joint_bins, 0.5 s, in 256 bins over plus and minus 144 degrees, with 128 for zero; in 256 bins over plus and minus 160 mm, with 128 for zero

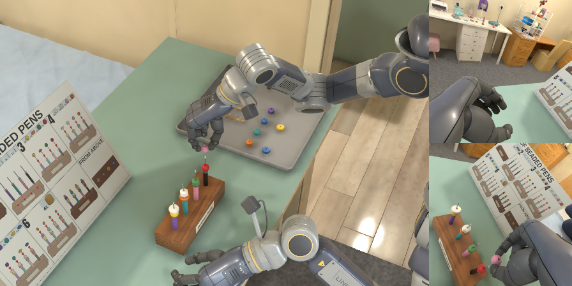R joints 27 54 -49 103 33 -98 26, 528 -118 189, -1 0 -100, 97 23 -1, 5, tips 15 33 125, 15 61 126, 6 44 68, -10 41 60, -22 40 54. L joints 56 11 -71 120 -22 -70 100, 526 191 160, 73 -37 -57, -45 -89 0, 25, tips 15 -27 124, 21 -66 125, 4 -67 125, -12 -67 122, -27 -69 109. Torso joints 628. Base. Camera 393 808 1111, 9 -71 -70, -99 -12 0

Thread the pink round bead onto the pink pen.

123 130 127 124 127 130 131 0 128 128 128 128 128 128 128 128 128 128 129 127 128 128 128 128 128 128 128 128 128 128 66 128 128 128 128 128 128 128 128 128 128 128 128 128 128 128 127 128 128 128
